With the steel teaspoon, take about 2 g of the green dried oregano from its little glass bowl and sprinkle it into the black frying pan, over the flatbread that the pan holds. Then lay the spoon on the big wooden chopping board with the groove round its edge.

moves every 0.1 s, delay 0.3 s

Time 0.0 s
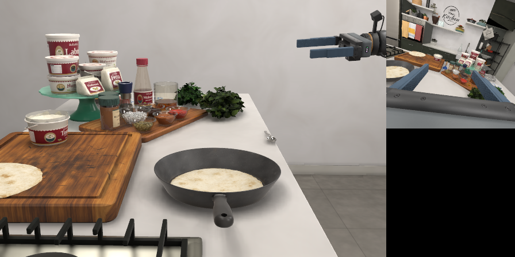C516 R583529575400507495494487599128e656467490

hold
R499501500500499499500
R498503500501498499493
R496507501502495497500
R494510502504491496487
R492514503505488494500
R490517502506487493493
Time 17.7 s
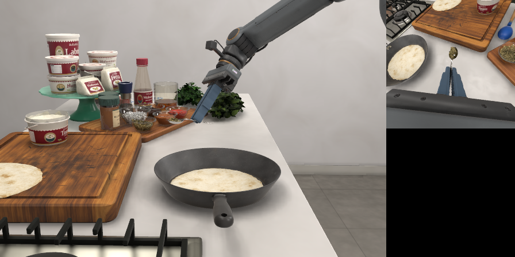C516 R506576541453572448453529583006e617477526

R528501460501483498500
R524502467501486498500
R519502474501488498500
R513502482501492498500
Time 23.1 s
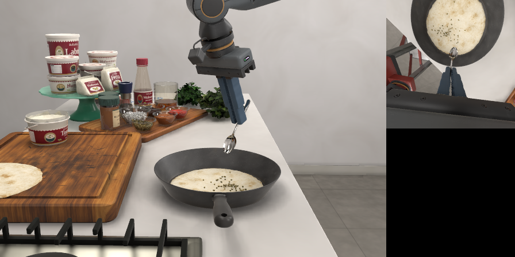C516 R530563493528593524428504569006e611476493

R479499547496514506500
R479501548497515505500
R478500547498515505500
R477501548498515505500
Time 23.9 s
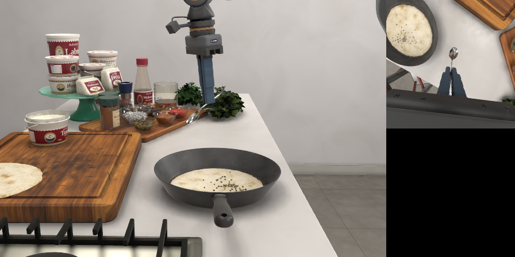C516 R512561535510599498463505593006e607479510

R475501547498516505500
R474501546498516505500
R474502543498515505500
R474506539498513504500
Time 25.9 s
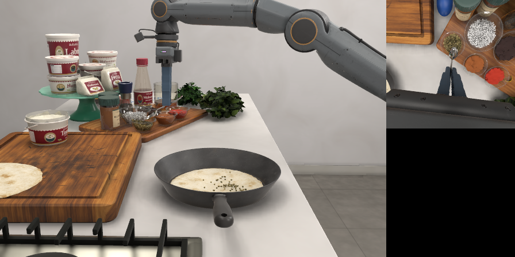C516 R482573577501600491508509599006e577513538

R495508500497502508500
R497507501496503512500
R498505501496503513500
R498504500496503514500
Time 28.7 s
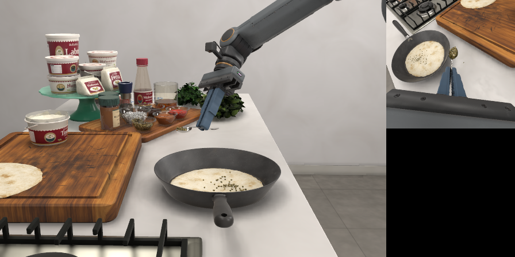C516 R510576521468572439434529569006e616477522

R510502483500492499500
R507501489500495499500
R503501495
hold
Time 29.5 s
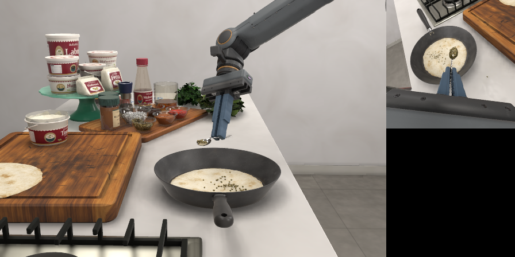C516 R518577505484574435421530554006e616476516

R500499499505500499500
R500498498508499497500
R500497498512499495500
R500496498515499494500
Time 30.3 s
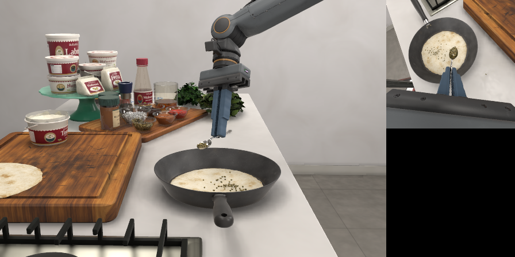C516 R518576505490585449422525558006e618474512

R499498492517498493500
R499497491516499494500
R500497490515499494500
R501497487513499494500
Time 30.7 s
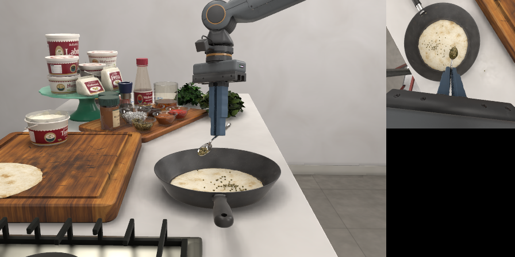C516 R518575503500596473423517561006e617474506

R502497485512499494500
R504495482511499494500
R505495480510499493500
R505496480509500493500
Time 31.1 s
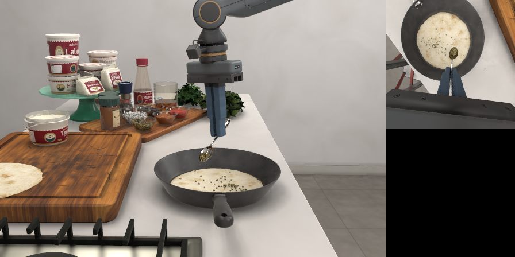C516 R518573497510599498423509563006e613475500

R505497480509500493500
R505497479510499493500
R505496478511499493500
R504496479511500492500
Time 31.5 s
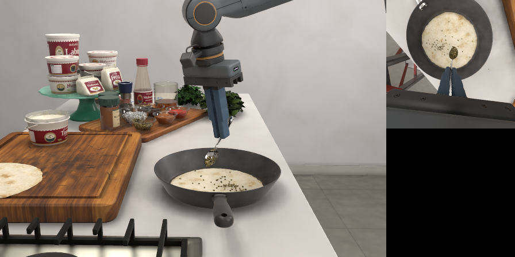C516 R520571490518598511423507564006e609478494

R502496480512500492500
R500497483512500491500
R499496487511500492500
R498497492508500494500
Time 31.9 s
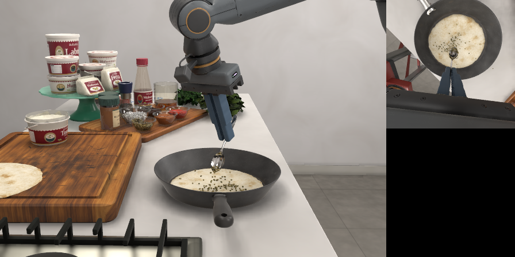C516 R522569480529591529423504564006e602482487

R499498494505500496500
hold
hold
R500499500500500500500
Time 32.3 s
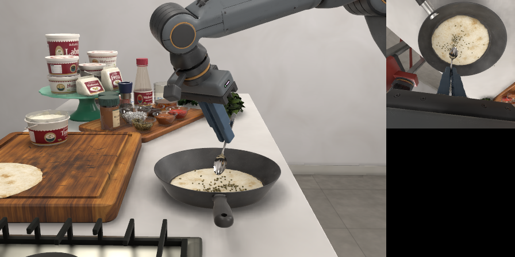C516 R521568475538583541424503565006e593490479

R500500500
hold
hold
hold
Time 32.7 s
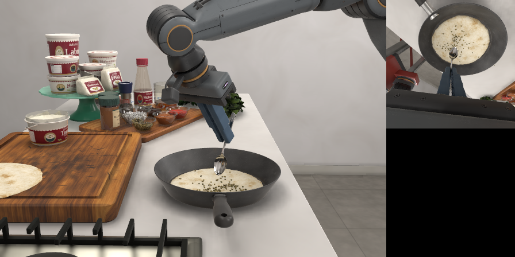C516 R521568475539582542424503565006e591491478

hold
R498498502499500502500
R496496505497500503500
R492494509494499506500
R488492512491499509500
R485490516489499513500
R481490517487499514500
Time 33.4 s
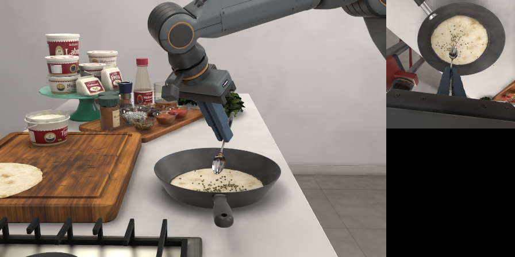C516 R520567475538583541424502565006e592490479

R476492518487500515500
R470495519487502515500
R465498518488503515500
R459501518488504514500
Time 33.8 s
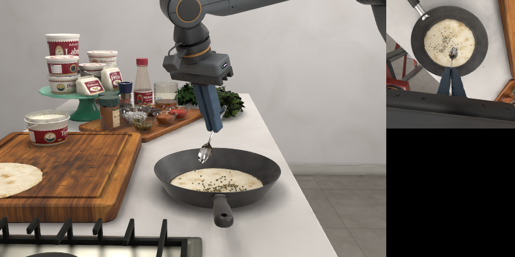C516 R514564482522594527423500563006e600483487

R454503517488506514500
R451506517488507515500
R448508516488507515500
R446509515488507514500
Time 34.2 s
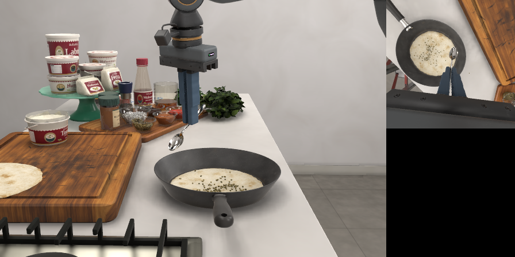C516 R499563489502600508426496567006e601481494

R445510515488508514500
R445510514488508514500
R445511513489508514500
R445512511489507514500
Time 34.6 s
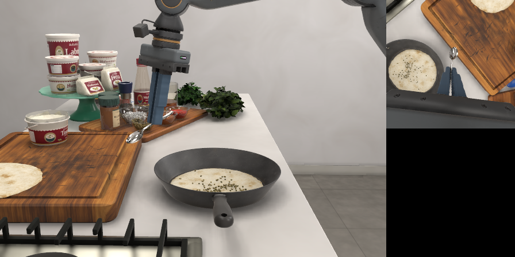C516 R477566496483598491434495575006e594486501

R448512510489507513500
R452514509490507512500
R461520506492505510500
R471525504494504508500
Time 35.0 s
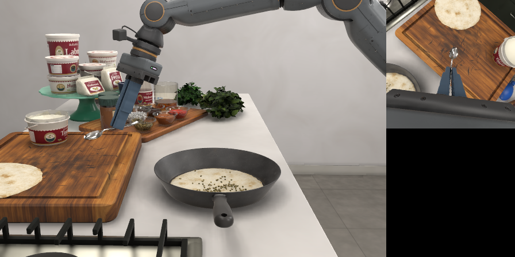C516 R454570502463590478444496583006e585494507

R484526502
R495523500
R500517499
R500510499
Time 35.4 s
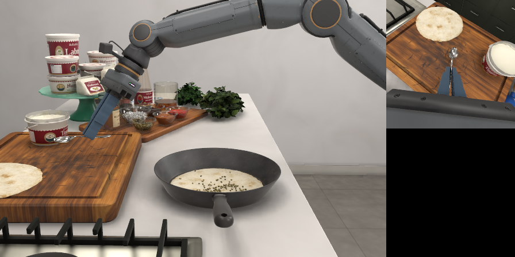C516 R437578505448581472451499587006e576503511

R501504499
hold
hold
R500500500
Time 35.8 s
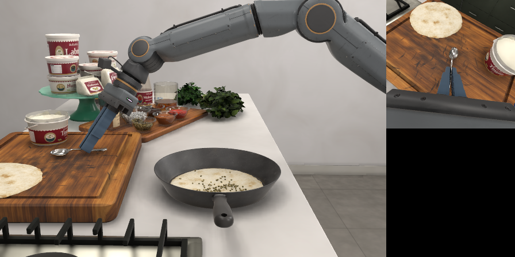C516 R435586505447580471452499588006e574505511

R500500500499500500524
hold
R500500500500500500500
hold
hold
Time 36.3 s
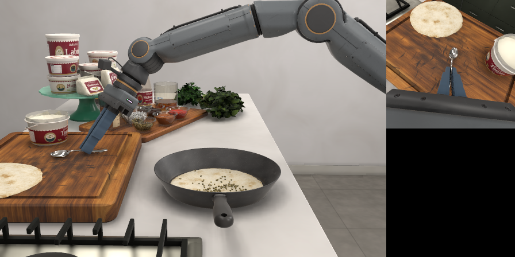C516 R435586505447580471452500587006e574505511

hold
R500499500
R502495501
R505488503
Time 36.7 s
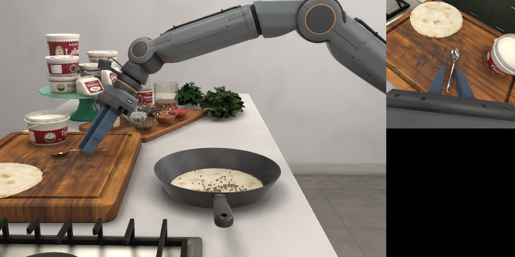C516 R435586505447580471452500587030e574505511

R509476505
R513465507
R517456509
R519453511
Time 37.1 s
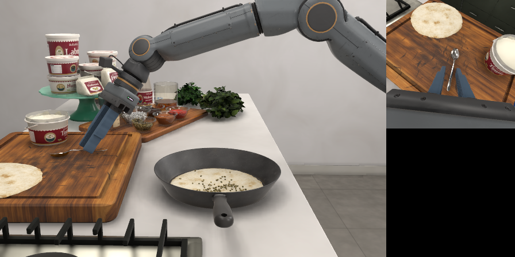C516 R436584505447580471452500587030e576504511

R519456511
R517462509
R512473506
R507483504
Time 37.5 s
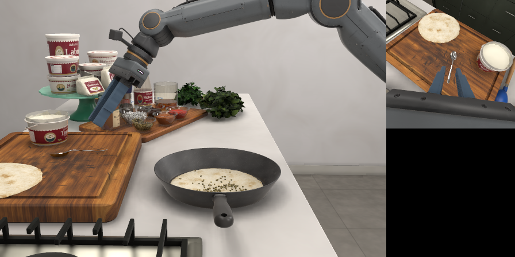C516 R443566509447580471452500588030e584496512

R503493502
hold
hold
hold
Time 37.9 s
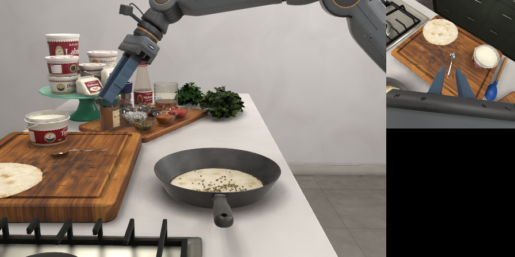C516 R448555512447580471452500588030e589491513

hold
hold
hold
hold
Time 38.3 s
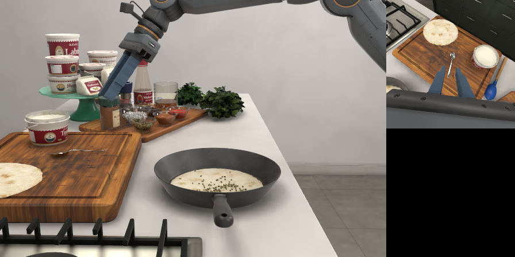C516 R449554512447580471452500588030e589491513

hold
hold
hold
hold
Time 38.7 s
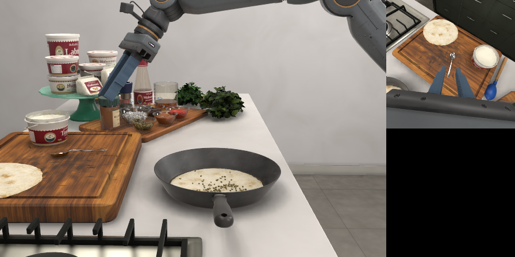C516 R449554512447580471452500588030e589491513

done
